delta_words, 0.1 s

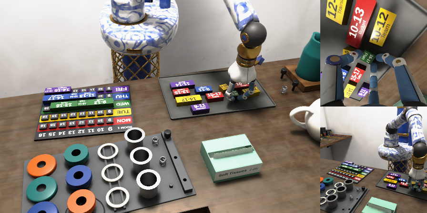R 276 679 828, -2 100 9, 16 9 -98, 31, tips 0 -39 146, 13 8 146, -13 8 146. Base. Camera 706, 1 66 75, 100 -1 0

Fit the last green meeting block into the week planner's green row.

R down 1 tipaway 0 close 1t500500500i501501500m499500500 B500500500
